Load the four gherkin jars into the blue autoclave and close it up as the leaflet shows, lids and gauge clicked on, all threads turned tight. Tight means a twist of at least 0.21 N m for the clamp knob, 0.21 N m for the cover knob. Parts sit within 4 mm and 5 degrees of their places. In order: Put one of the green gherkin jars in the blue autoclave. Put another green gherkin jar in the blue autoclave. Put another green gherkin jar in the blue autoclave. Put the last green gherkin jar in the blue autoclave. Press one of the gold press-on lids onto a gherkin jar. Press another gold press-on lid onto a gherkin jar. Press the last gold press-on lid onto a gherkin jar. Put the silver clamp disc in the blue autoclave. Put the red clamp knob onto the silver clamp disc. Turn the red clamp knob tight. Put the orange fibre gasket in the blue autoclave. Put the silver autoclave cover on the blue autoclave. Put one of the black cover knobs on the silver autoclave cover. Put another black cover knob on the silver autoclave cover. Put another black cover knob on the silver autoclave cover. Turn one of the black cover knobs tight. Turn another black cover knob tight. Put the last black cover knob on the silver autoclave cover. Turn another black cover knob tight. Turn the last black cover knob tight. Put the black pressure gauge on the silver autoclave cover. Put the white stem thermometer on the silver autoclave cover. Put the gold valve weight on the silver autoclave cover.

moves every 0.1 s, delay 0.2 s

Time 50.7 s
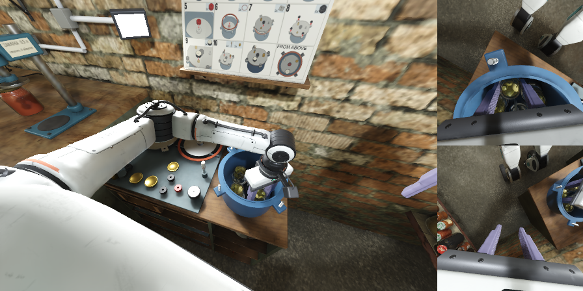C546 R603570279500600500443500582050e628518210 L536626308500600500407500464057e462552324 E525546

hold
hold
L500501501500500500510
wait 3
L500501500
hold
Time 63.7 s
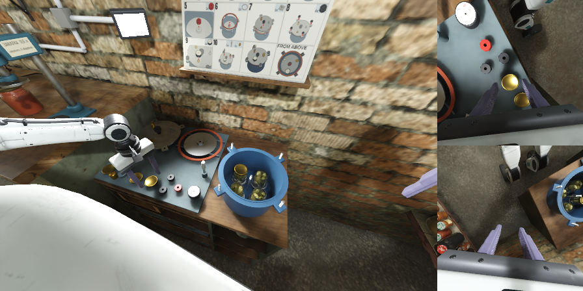C546 R603569279500600500443500582050e628518210 L429631329500600500438500422068e375535287 E525546

L500503500
hold
hold
hold
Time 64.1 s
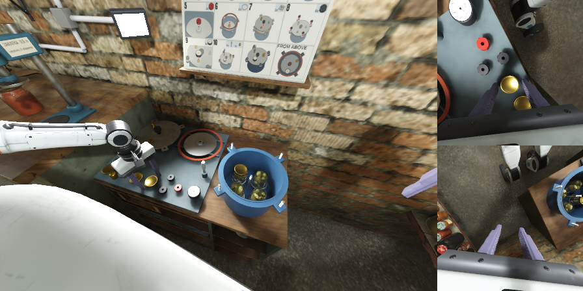C546 R603569279500600500443500582050e628518210 L429634329501600500438501421068e375535287 E525546

hold
L500500500500500500470
hold
hold
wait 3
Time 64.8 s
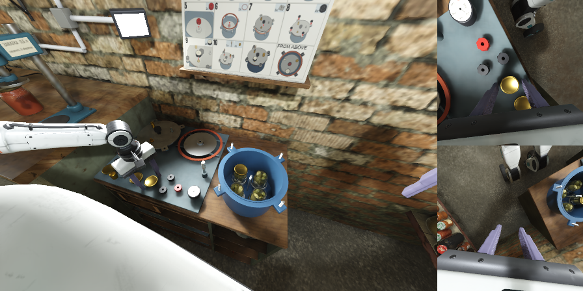C546 R603569279500600500443500582050e628518210 L429634329501600500438501421051e375535287 E525546

L500494500
L500483500
L503469500500501500500
L508455498
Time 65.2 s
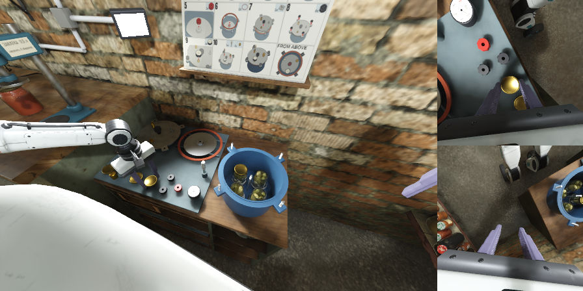C546 R603569279500600500443500582050e628518210 L429630329501600501438501421051e374534286 E525546

L519449496499503500500
L531450494499506500500
L543457492499508500500
L552466490500509500500
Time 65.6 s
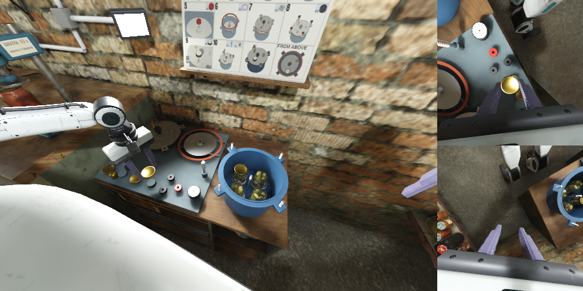C546 R603569279500600500443500582050e628518210 L437610327501600500434501425051e374533286 E525546

L558473489500510500500e534507548
L560478488499511500500e542503550
L561482488499511500500e550500549
L562486488500511500500
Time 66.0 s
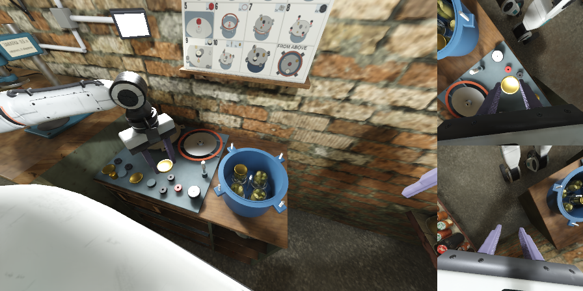C546 R603570279500600500443500582050e628518210 L461597323500600500424500435051e388536305 E525546

L562488488500511499500
L563490487500511499500
L563493487500511499500
L563496487500511499500
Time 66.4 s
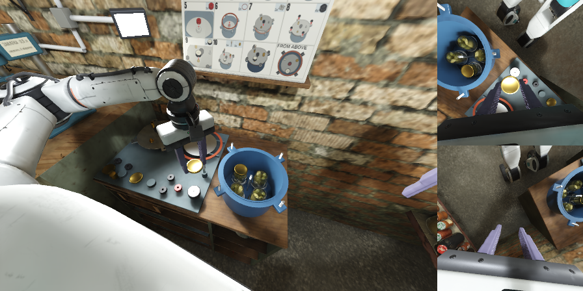C546 R603569279500600500443500582050e628518210 L488591317499600500414499448051e414536323 E525546

L563499488500511499500
L563502488500511499500e563496506
L561511488500511499500e558502500
L556523489500511499500e553510495
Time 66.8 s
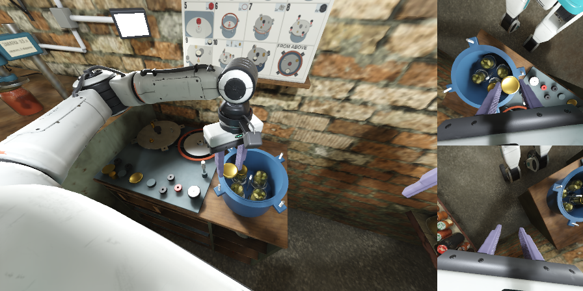C546 R603569279500600500443500582050e628518210 L515590312499600499407499463051e443535329 E525546

L544536491500508499500e540516493
L529546495501505499500
L515542498501503498500
L506531500
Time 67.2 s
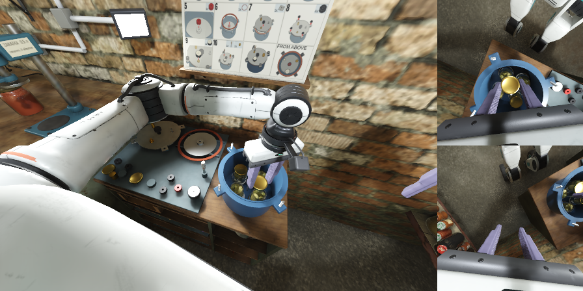C546 R603570279500600500443500582050e628518210 L534604308499600500403498475051e462541326 E525546

L501519501
L500510501
L499504501
L499502500
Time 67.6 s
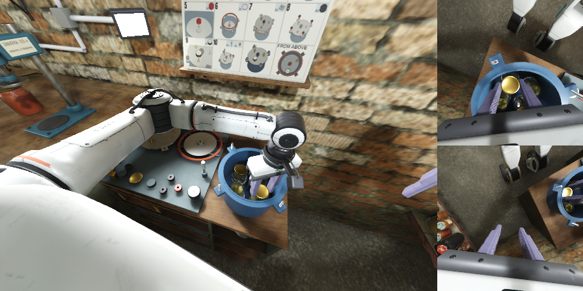C546 R603569279500600500443500582050e628518210 L536614308500600500403500476051e463546325 E525546

hold
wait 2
L500501500
L500504500
L500508500
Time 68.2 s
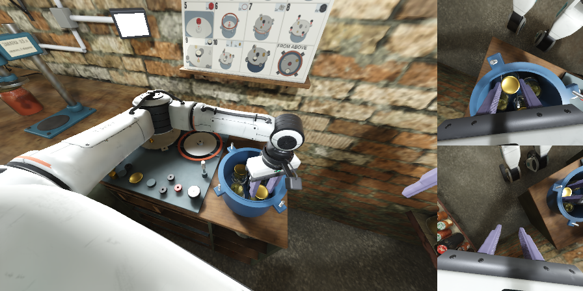C546 R603569279500600500443500582050e628518210 L536614308500600500403500476051e462547325 E525546

L500512500
L500513500
L500512500
L500513500
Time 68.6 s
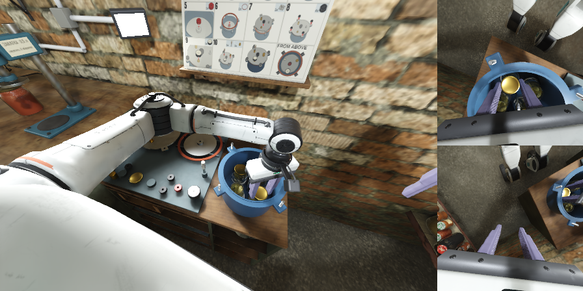C546 R603569279500600500443500582050e628518210 L536617308500600500403500476051e462549325 E525546

hold
hold
hold
L499505499
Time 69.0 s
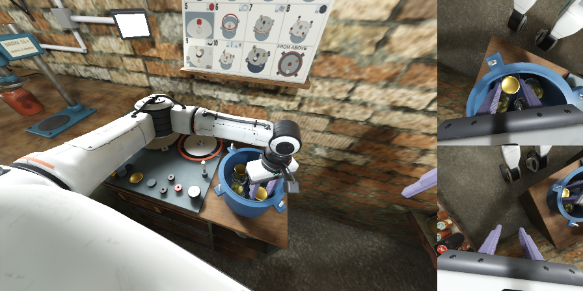C546 R603569279500600500443500582050e629518210 L536618308501600500403501476051e463549325 E525546

L499501499499500501511
L499500499
hold
L499500500500500500500
L500497501
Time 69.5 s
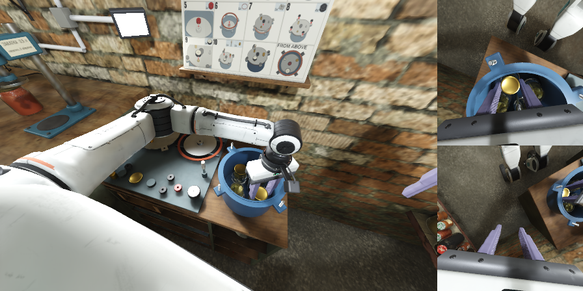C546 R603569279500600500443500582050e628518210 L536618308500600500403500476057e463549325 E525546

L500485501
L499470500e500482503
L492456501e494476505
L483448504500500500506e484472507
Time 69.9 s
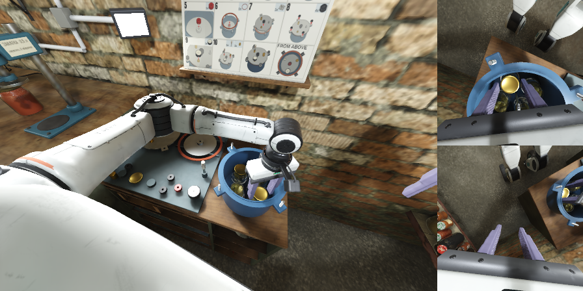C546 R603569279500600500443500582050e628518210 L536614308500600500403500476062e463545325 E525546

L467453507500499500500e469476508
L453464510
L443479512499498501500
L438491513499498501500
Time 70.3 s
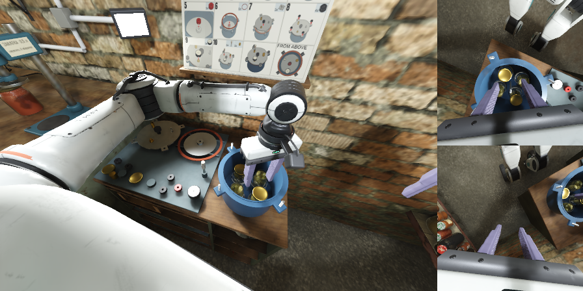C546 R603569279500600500443500582050e628518210 L525593310501600501403501475068e450535328 E525546

L436497513500498501500
L436500513500498501500
L436502513499498501500
L436504513499498501500
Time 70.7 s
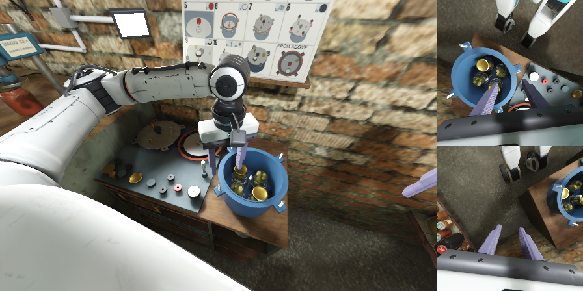C546 R603569279500600500443500582050e628518210 L499589316501600501404501472068e422536326 E525546

L436507513500498501500
L436509512500498501500
L437511513500498501500
L438513513500498501500
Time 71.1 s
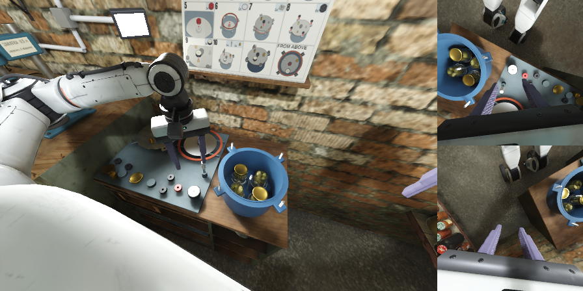C546 R603569279500600500443500582050e628518210 L471591321501600500405501469068e394536311 E525546

L439514513500498501500
L439516513500498501500
L439519512500498501500
L441522512
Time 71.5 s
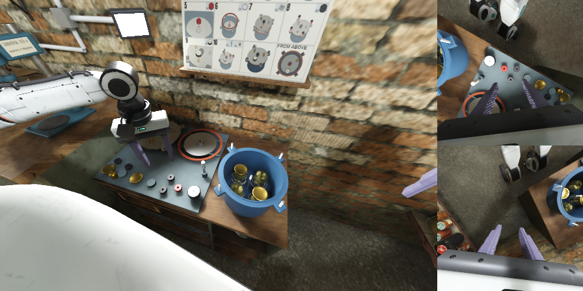C546 R603569279500600500443500582050e628518210 L448596326501600500406501467068e379534295 E525546

L447530511501499501500
L454540510501498501500e492498481
L467546507
L480546504
